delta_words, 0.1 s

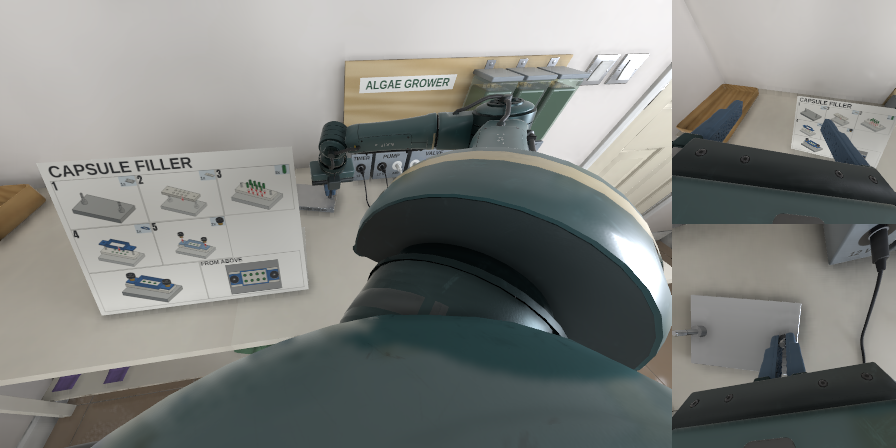R -17 420 543, -6 93 36, 98 0 18, 8. L -413 -35 4, -39 35 85, 91 26 31, 110. Base. Head -54 46. Camera 1324, 0 72 69, 100 0 0

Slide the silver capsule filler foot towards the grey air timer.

R right 22 up 7 near 5 tipaway 1 cw 2 close 8 L right 2 up 1 near 2 tipaway 0 B500500500
